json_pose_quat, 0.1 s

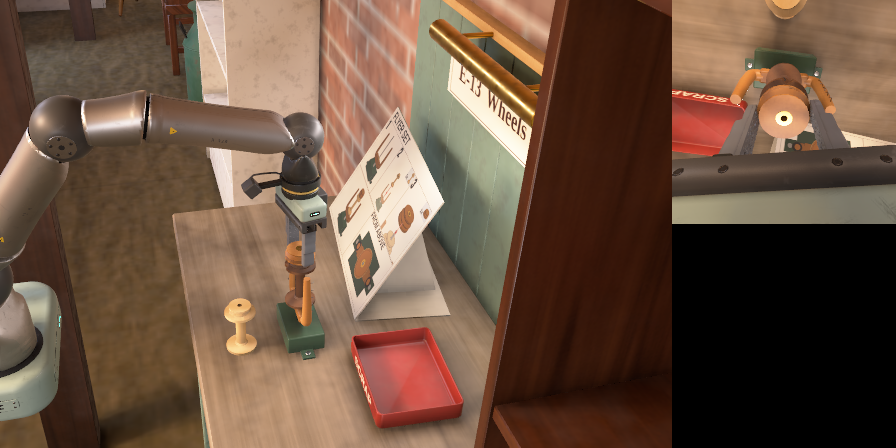R 598 -113 192, 0 0 -100, -21 98 0, 51. Camera 349 -1200 957, 23 81 -54, 97 -26 3
{"arm": {"position": [0.598, -0.113, 0.192], "rotation": [0.001, -0.107, 0.994, 0.001], "gripper": 0.051}}

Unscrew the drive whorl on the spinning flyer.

{"arm": {"rotation": [0.000, -0.341, 0.940, 0.001], "gripper": 0.040}}
